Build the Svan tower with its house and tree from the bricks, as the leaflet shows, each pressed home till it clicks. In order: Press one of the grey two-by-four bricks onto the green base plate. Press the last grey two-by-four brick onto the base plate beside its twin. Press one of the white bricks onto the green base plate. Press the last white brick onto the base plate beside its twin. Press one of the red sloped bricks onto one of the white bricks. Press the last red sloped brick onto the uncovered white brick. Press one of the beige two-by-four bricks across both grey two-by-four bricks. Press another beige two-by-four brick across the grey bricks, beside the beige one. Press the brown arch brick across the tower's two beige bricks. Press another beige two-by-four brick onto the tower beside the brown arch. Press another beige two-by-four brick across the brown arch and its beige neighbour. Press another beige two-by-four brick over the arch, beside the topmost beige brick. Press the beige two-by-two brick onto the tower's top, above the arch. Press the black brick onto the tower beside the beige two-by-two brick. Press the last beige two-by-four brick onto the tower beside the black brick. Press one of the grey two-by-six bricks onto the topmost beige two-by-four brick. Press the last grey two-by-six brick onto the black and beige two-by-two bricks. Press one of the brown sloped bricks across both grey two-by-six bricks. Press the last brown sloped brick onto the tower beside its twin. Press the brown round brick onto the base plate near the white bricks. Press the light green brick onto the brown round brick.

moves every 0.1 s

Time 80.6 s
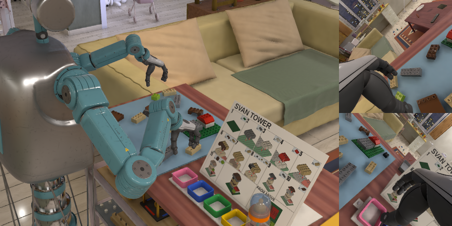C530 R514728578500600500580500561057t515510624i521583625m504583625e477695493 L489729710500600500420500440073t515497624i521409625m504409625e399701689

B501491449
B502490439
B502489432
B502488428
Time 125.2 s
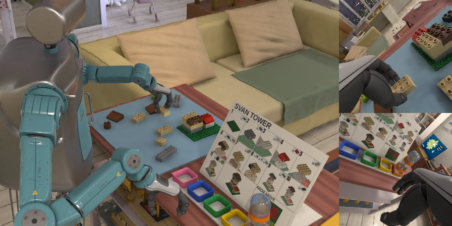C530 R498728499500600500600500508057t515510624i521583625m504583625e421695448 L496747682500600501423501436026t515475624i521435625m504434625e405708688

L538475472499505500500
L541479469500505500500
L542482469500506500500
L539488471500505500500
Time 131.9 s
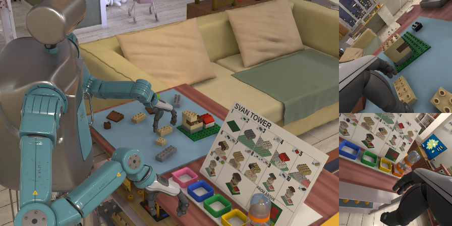C530 R498728499500600500600500508057t515510624i521583625m504583625e421695448 L496755658500600500422500437076t515499625i521409625m504407625e413717677

L500515500t500489500i500512500m500512500
L500508500t500489500i500511500m500512500
L501504500t500490500i500505500m500505500
Lt500502500i500499500
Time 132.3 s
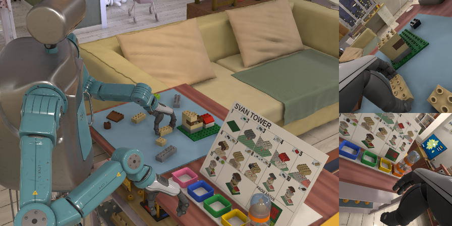C530 R498728499500600500600500508057t515510624i521583625m504583625e421695448 L496758658500600500422500437061t514492625i521417625m504416626e412718676

L500501500t501490499i500507499m500503499
Lt502477497i500515498m500507498
Lt503467494i499521497m500511498
hold
Lt502467494i499522497m500512498
Lt502469495
Lt502470495i500521497
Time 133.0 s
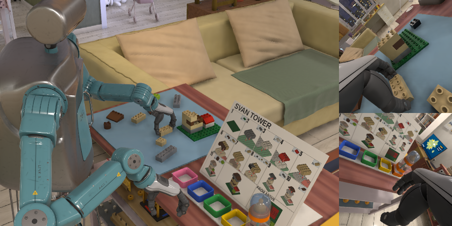C530 R498728499500600500600500508057t515510624i521583625m504583625e421695448 L496758658500600500422500437058t515491624i521418625m504418625e412718676

Lt501472495i500519497m500510498
Lt501474496i500518498m500509499
L500499500t501475497i500517498
L500491500t501476497i500516498
L501481501500501500500t501477497e506495507
L504474502500506500500e508490513
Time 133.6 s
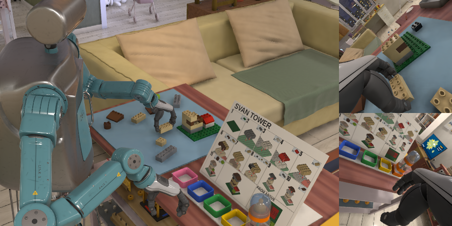C530 R498728499500600500600500508057t515510624i521583625m504583625e421695448 L497753658500600500421500438058t515491624i521418625m504418625e413717677

L508471502500511500500
L512470503500516500500
L513471503500518500500
L514473504500519500500
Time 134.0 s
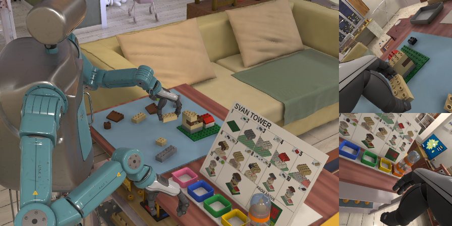C530 R498728499500600500600500508057t515510624i521583625m504583625e421695448 L501741659500600500409500458058t515491624i521418625m504418625e417711684

L514476504500520500500
L514483504500520500500
L514490504499519500500
L514495504499519500500
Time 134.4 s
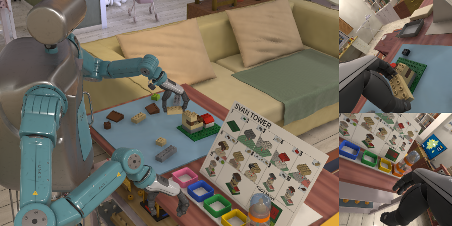C530 R498728499500600500600500508057t515510624i521583625m504583625e421695448 L507735660500600500401499486058t515491624i521418625m504418625e420705689

L514498504500519500500
L514499504500519500500
L514500504500519500500
L513500504500520500500
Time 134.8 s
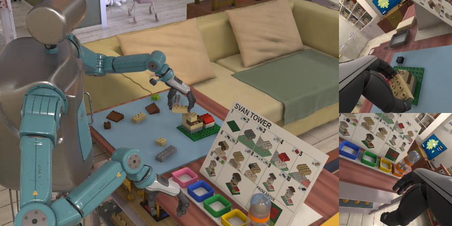C530 R498728499500600500600500508057t515510624i521583625m504583625e421695448 L513734662499600500401499514058t515491624i521418625m504418625e423700692

L513500504500520500500
L514500504500519500500
L514500503499519500500
L514500503499520500500
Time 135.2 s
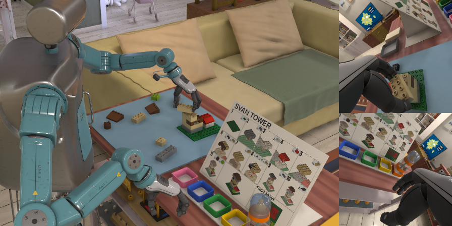C530 R498728499500600500600500508057t515510624i521583625m504583625e421695448 L519734663499600499409499541058t515491624i521418625m504418625e429698692

L514500504500520499500
L514500504500519499500t500476497i499516498m501509499
L513500504500519500500
L514500503500519500500
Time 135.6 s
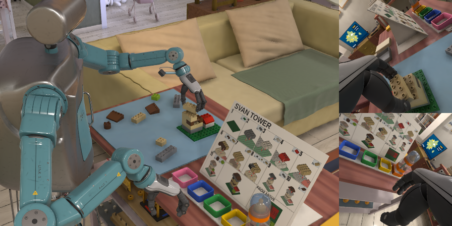C530 R498728499500600500600500508057t515510624i521583625m504583625e421695448 L525734665499600499424500565058t514491624i521418625m504418626e438696689

L514500504500519500500
L512501503501518500500
L510502503501515500500
L507507502500510500500
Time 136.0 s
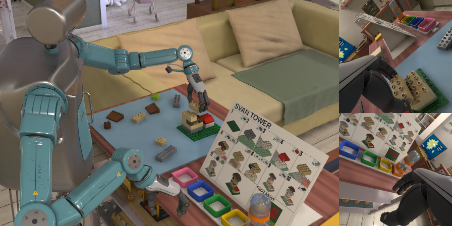C530 R498728499500600500600500508057t515510624i521583625m504583625e421695448 L530735666499600499442500581058t514491624i521418625m505418626e448693684

L505511501500506500500
L502510501
L501505501501501500500
L500502500t502476497m500509498
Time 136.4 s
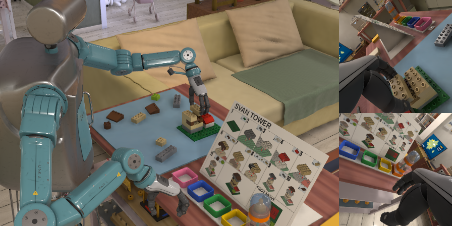C530 R498728499500600500600500508057t515510624i521583625m504583625e421695448 L531738666499600500445499584058t514491624i521418625m505418626e451693682

hold
hold
hold
L497503498500499499500
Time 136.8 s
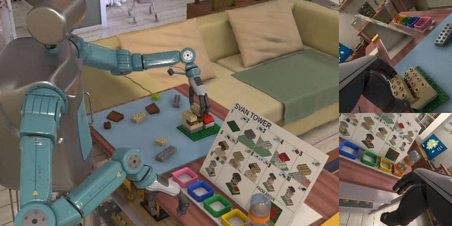C530 R498728499500600500600500508057t515510624i521583625m504583625e421695448 L531738666499600500445499584058t514491624i521418625m504418625e451693681

L494506497500498498500
L495506497
L498504499
L500504499
